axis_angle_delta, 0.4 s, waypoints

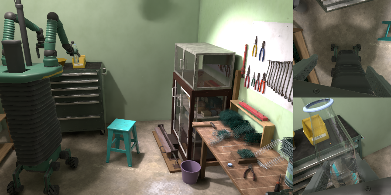R 545 -225 571, 85 0 -53, 0 -100 0, 55. L 403 72 575, -1 -1 -100, -21 -98 1, 110. Base. Camera -1911 -1298 1021, 93 12 -34, 13 -99 0

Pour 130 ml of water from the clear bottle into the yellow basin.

right position: -0.1 0.1 0.1; gripper: 5.3
left position: -0.1 0.1 0.0
base: 10.4 6.6 0.5
